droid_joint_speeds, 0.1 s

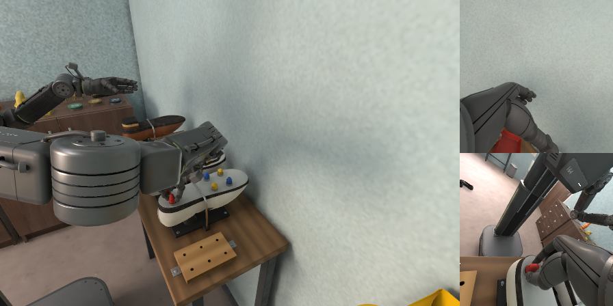R joints 92 56 -109 91 128 -81 -108, 434 -255 136, 0 0 -100, -69 73 0, 5, tips 13 26 104, 13 50 105, 6 37 61, -8 34 54, -18 33 49. L joints -4 38 5 135 38 -38 96, 497 202 301, 51 -85 -9, -86 -52 2, 81, tips 13 10 103, 18 -89 104, 3 -89 105, -11 -90 102, -24 -88 86. Torso joints 748. Base. Camera 238 -736 592, 53 66 -53, 79 -61 3

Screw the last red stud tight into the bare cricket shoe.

[0.16, 0.63, -0.21, 0.60, 0.01, 1.25, 1.53, 1.00, 0.000, 0.000, 0.000, 0.000, 0.000, 0.000, 0.000, 0.001, -0.010, 0.000, 0.000, 0.000, 0.009, 0.000, -0.009, -0.01, -0.01, 0.00, 0.00, -0.01, 0.01, -0.01, 0.00, 0.000, 0.000, 0.000, 0.000, 0.000, 0.000, 0.000, 0.000, 0.000, 0.000, 0.000, 0.000, 0.000, 0.000, 0.000, 0.004, 0.000, 0.000, 0.00]
